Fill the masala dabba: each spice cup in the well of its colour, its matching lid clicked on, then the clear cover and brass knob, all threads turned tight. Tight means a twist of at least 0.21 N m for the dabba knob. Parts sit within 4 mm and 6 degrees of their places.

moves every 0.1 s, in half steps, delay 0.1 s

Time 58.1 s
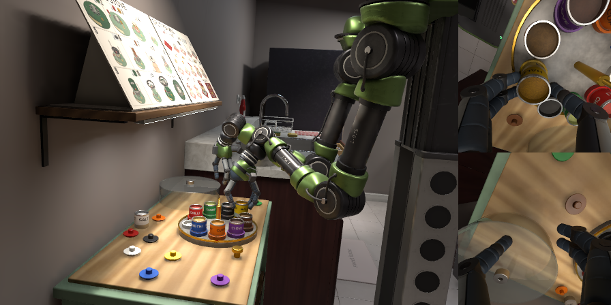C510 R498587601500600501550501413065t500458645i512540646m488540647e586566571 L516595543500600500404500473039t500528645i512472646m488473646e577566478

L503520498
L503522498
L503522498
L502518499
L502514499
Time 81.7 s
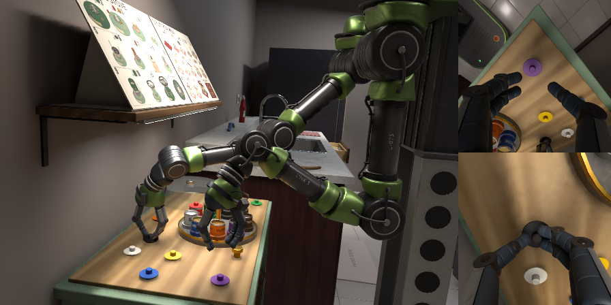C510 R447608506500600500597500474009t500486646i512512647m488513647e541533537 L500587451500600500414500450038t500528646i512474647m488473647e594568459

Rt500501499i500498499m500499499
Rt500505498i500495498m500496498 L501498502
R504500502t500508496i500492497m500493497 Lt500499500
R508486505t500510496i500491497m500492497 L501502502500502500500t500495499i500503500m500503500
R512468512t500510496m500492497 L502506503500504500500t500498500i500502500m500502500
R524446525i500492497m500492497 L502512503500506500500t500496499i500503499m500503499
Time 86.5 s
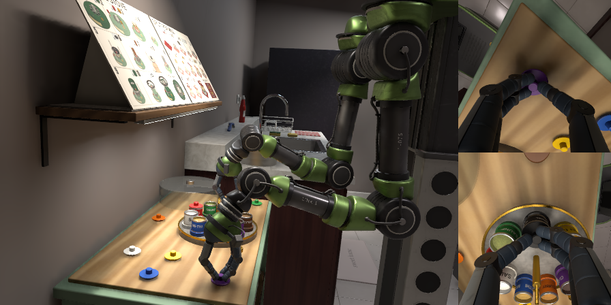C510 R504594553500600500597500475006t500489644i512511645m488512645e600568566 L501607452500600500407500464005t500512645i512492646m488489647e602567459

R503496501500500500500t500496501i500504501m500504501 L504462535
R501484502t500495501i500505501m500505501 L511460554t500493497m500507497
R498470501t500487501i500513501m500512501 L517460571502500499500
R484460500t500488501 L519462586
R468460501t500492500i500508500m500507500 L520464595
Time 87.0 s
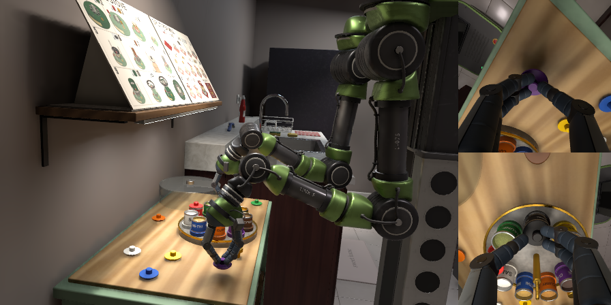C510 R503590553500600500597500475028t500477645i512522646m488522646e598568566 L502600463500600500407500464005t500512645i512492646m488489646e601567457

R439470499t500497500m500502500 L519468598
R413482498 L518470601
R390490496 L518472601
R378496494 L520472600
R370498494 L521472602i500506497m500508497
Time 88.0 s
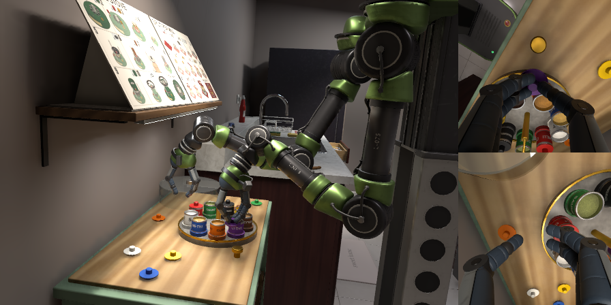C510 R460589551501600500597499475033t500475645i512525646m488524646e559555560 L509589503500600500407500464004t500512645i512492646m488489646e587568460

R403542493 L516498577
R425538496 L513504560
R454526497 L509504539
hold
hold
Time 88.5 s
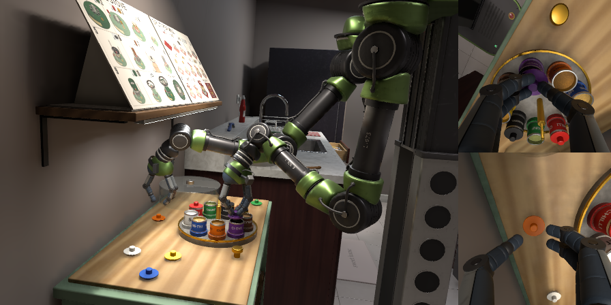C510 R445596550501600500597499475033t500475645i512525646m488524646e548547558 L510590514500600500407500464004t500512645i512492646m488489646e583568464

hold
hold
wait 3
R501500497 L502500499
hold
hold
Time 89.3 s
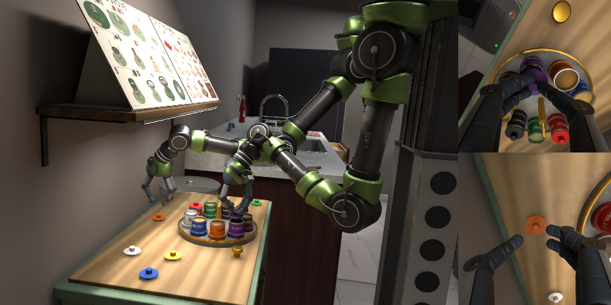C510 R445596550500600500597500475033t500475645i512525646m488524646e547546558 L510590514500600500407501464004t500512645i512492646m488489646e583568464

hold
L502498499
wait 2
R502514499t500504500i500496500m500495500 L505504497
R502532499 L508510498
R502550499t500504500i500496500 L508516498i500505498m500509496
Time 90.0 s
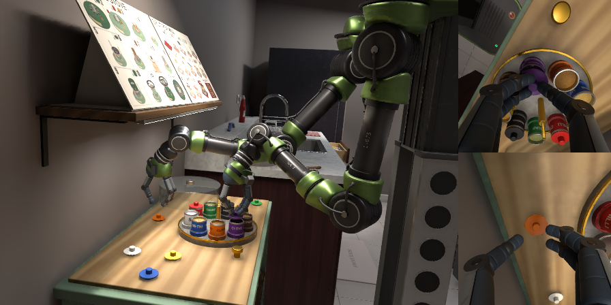C510 R445598549500600500597500475028t500477645i512522646m488521646e547546558 L511590514500600500407500464004t500512645i512492646m488489646e583568464

R502556499t500504500i500496500m500495500 L504520500
R502552499t500504500i500496500m500495500 L503520498
R502540499t500504500i500496500 L502520499
R502524499t500504500i500496500m500495500 L502520499
Rt500504500i500496500m500495500 L503522501
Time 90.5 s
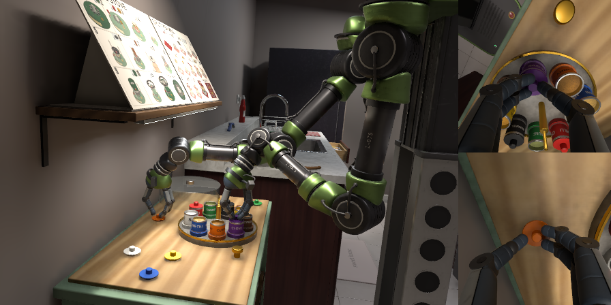C510 R445608549500600500597500475016t500483645i512517646m488515646e547546558 L511593514500600500407500464004t500512645i512492646m488490646e585568463

Rt500504500i500496500m500495500 L503524501
Rt500504500i500496500m500495500 L503526501t500491496i500507497m500508497
Rt500504500i500496500m500495500 L503528501
Rt500499500i500495500m500499500
Ri500495500
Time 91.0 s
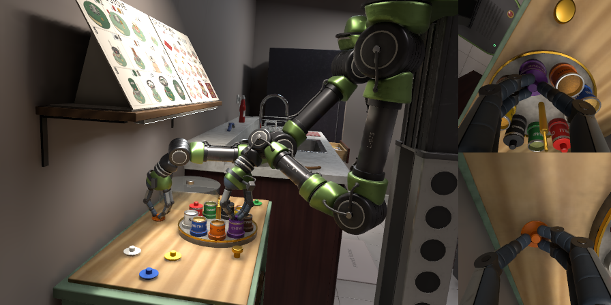C510 R445608549500600500597500475008t500486646i512512647m488511647e547546558 L511594514499600500407499464004t500512644i512492645m488489645e585568463

Rt500501500i500500499m500498500
Rt500506498i500499499m500496499
Rt500510497i500496498m500493498
Rt500512495i500493497m500490496 L502524499t500493498i500505499m500506499
R500492500 L502512499t500498500i500502500m500502500
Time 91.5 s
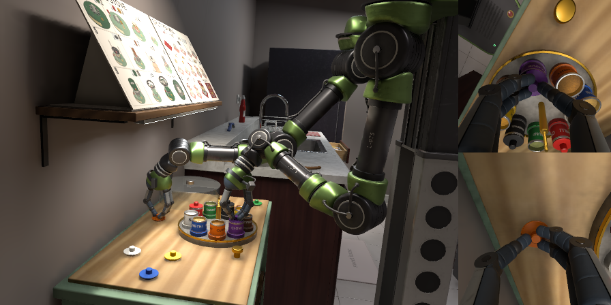C510 R445608549500600500597500475005t500488645i512510646m488510647e547546558 L511594514499600500407499464004t500512644i512492645m488489645e584568463

R503480498i500493497 L502502499t500501500i500499500m500499500
R511462491 L503500498t500502500i500498500m500498500
R521448480 L503496498t500504500i500496500m500496500
R535436470 L503482498t500505500i500495500m500496500
R545430459499500498500 L500464496t500513501i500485501m500488501
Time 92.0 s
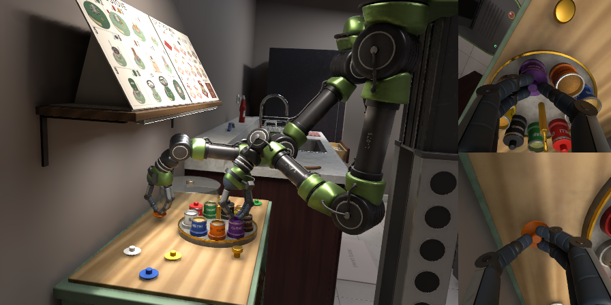C510 R447601547500600500597500475005t500488645i512510646m488510647e550548557 L511593514501600500407501464011t500515644i512489645m488486645e584568463

R555430451 L488454484t500510501i500484501m500488501
R560436448 L473458470t500507501i500490501m500492501
R563446446 L449474446500502500500t500502501
R566456447 L430490425t500501501
R571470444 L415502409
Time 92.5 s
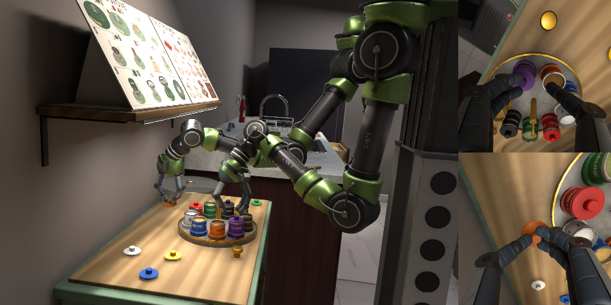C510 R458589537500600500597500475005t500488645i512510646m488510647e557553554 L504587507501600500407501464033t500525645i512476646m488476646e582568464

R576480443 L407512399498502501500
R581490440 L402516395
R582494439 L401520393499504503500
R583498441 L401520393
R583500441 L401520393
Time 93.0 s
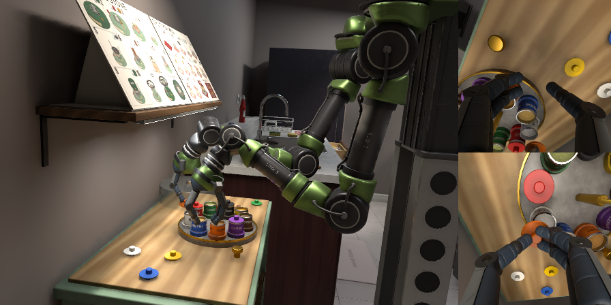C510 R474587525500600500597500475005t500488645i512510646m488510647e567558552 L485590486501600500406501466033t500526645i512475646m488475646e576567464

R583502441 L401520393498502501500
R583504441 L400520394498504501500
R580508443 L400520394
R575510446 L403520397
R562510456 L418516409499502503500
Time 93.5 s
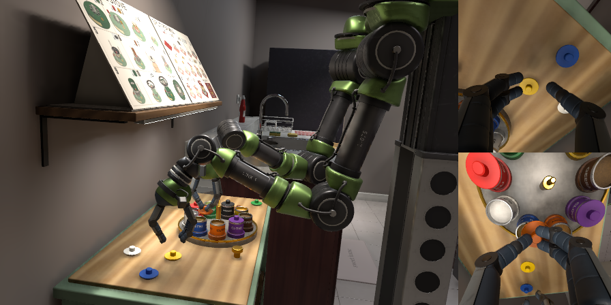C510 R490588514500600500597500475005t500488645i512510646m488510647e577562550 L465594465501600500405501468033t500526645i512476646m488475646e563565462

R549510466 L434512428
R532506479 L459506455
R518504491 L479502477
hold
hold
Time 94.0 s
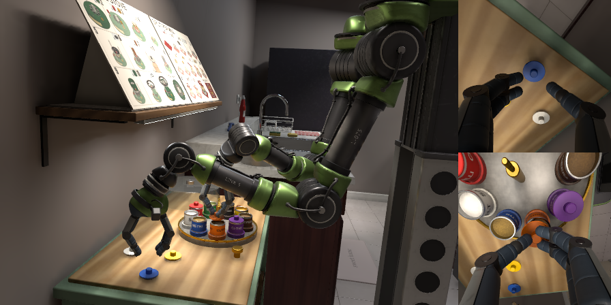C510 R496589509501600500597499475005t500488645i512510646m488510647e581563550 L457596455500600500405500469033t500526645i512476646m488475646e557563459

hold
L503498501500500500500
L501502502t500496500i500503500m500503500
R503504501 L501516502t500495500i500504500m500504500
R503510501 L501532502t500495500
R504516500 L502550503t500495500i500504500m500504500
R503520501 L502558503t500495500i500504500m500504500
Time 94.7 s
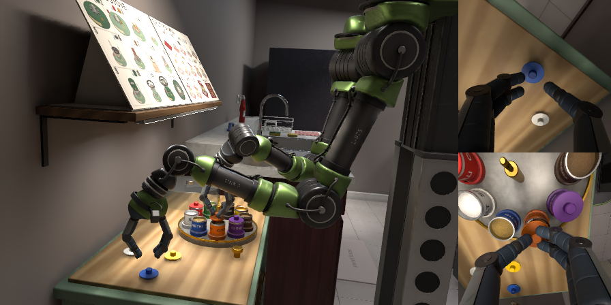C510 R496590509501600500597499475005t500488645i512510646m488510647e581563550 L456599455500600500405500469025t500521645i512479646m488479646e557563459

R503522501 L502552503t500495500m500504500
R503522501 L503542501t500495500i500504500m500504500
R503522501 L503526501t500495500i500504500m500504500
R503524501 Lt500495500m500504500
R503528501 Lt500495500i500504500m500504500
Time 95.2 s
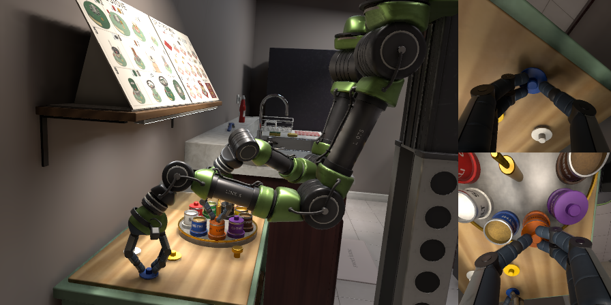C510 R496593509500600500597500475004t500489644i512510646m488510646e582563551 L456608455500600500405500469012t500513645i512484646m488485646e559563459

R501530502 Lt500497500i500504500m500504500
Lt500501500m500504501
Lt500498499i500499500m500501500
Lt500493497i500502499m500503498
Lt500489496i500505498m500505497
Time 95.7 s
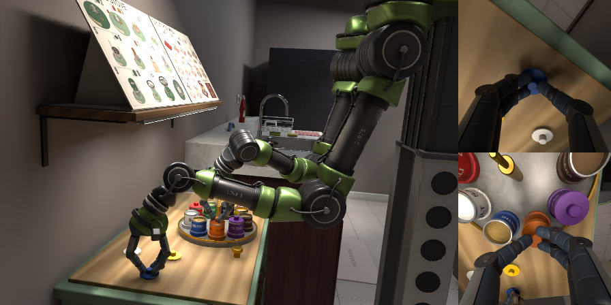C510 R496594509500600499597500475004t500489644i512510645m488511646e582563551 L457608455500600500405500469008t500512646i512487646m488487647e559563459

Lt500488495i500507497m500507497
hold
R503526501t500507498i500495499m500493499 L500500500t500491496i500508497
R503514501t500502500i500498500m500497500 L498492501m500507497
R503502501t500499500i500501500m500501500 L500482504
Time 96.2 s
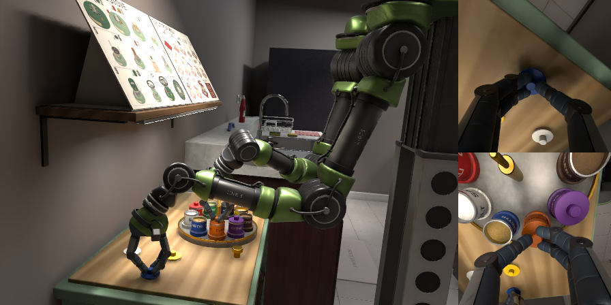C510 R496594509500600499597500475005t500489644i512510645m488511646e582563551 L457608455500600500405500469005t500509645i512487646m488488646e559563459

R503500501t500498500i500502500m500502500 L504470514
R504498502t500496500i500504500m500504500 L511464526
R505484504t500495500i500505500m500505500 L521460543
R506470510t500487501i500513501m500513501 L529462557
R509460527501502502500i500513501m500513501 L535464570
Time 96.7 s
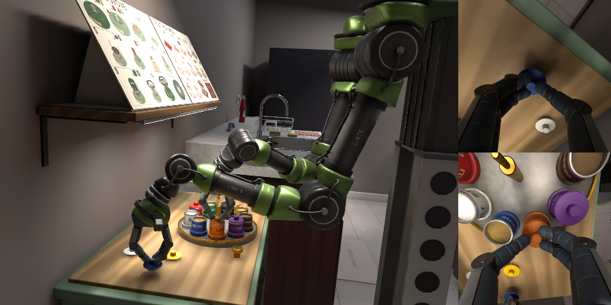C510 R496592510501600500597499475017t500482644i512516646m488517646e581563551 L459602461500600500405500469005t500509645i512487646m488488646e560564461

R510462548500504500500t500492501i500508501m500508501 L537466578
R509474578500508500500 L539468584
R507486605500508500500 L540470586
R510496622500510500500 L541472588
R519500629500510500500 L541472588
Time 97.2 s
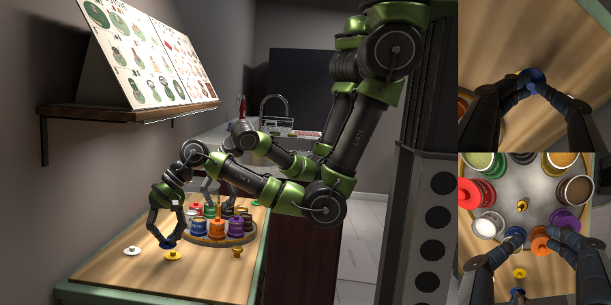C510 R497587525501600500596499470033t500475645i512525646m488525647e585565556 L466596477500600500405500469005t500509645i512487646m488488646e563565464

R530504631500510500500 L542474587
R541508631501510502500 L541474585
R550512631501512502500 L541476585
R558516628502512499500 L540476586
R558522628502512499500 L541478588
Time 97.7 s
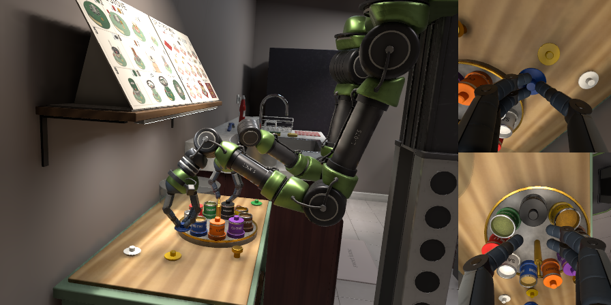C510 R504589551500600499593500463033t500475645i512525646m488525647e597568565 L473591494500600500405500469005t500509645i512487646m488488646e565565469

R555526630502510499500 L541480588
R550530631500510500500 L540488583
R545530627501510502500 L536494576
R538526610501510502500 L531500563
R530520589503508501500 L524502548
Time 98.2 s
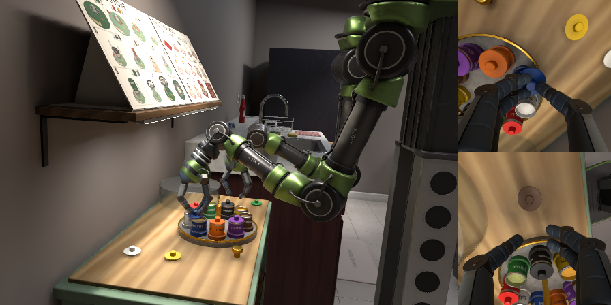C510 R513595576500600499590499457033t500475645i512525646m488525647e610568568 L480589510500600500405500469005t500509645i512487646m488488646e565564473

R519512556 L515502529
L508502514
hold
hold
hold
R502516499t500503500i500496500m500496500 L501500502495502499500
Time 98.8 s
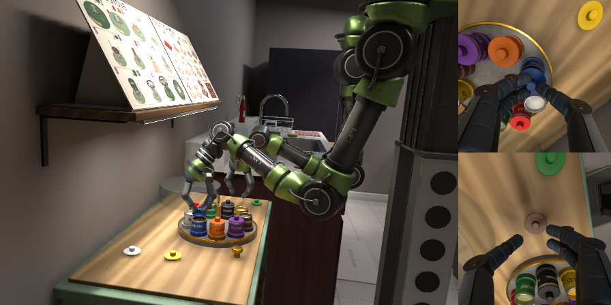C510 R516596584500600500589500455033t500475645i512525646m488525647e613568567 L482589514500600500405500469005t500509645i512487646m488488646e565564474

R500534500t500504500i500495500m500495500 L501500502487502498500
R500552500m500495500 L499504503485500498500
R500558500t500504500i500495500m500495500 L499508503486500499500
R502552499t500504500i500495500m500495500 L501514502
R502542499t500504500i500495500m500495500 L502518499
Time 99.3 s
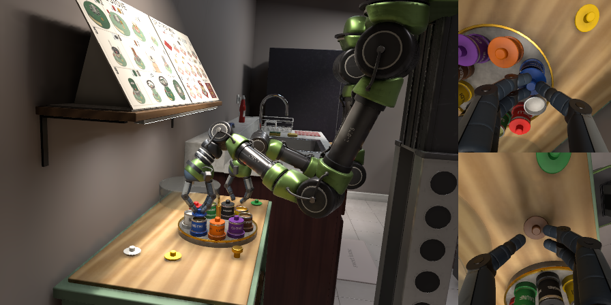C510 R515604584501600500589500455022t500479645i512519646m488519647e615568567 L482590515502600492405499469005t500509645i512487646m488488646e564563477

Rt500504500i500495500m500495500 L502520499
R501512497t500504500i500495500m500495500 L503522498
Rt500504500i500495500m500495500 L502522499t500492497i500508497m500508497
R502502499t500504500i500495500m500495500 L502522499
Rt500504500i500495500m500495500 L502524499
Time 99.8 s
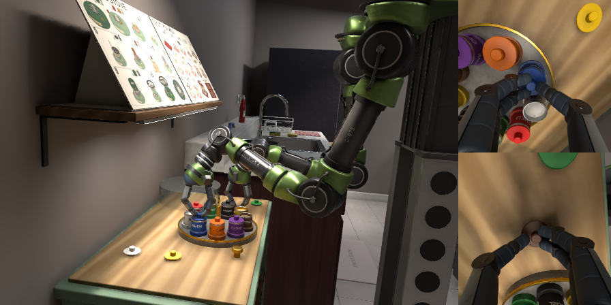C510 R515608584500600500589500455010t500485645i512512647m488512647e615568567 L482593515501600491405498469004t500509645i512487646m488488645e564563476

Rt500499500i500498500m500495500 L502528499
Rt500502499i500498499m500498499 Lt500490496i500507498m500506499
Rt500506498i500496498m500496498
Rt500511496i500493497m500494497
Rt500512495i500493497m500493497
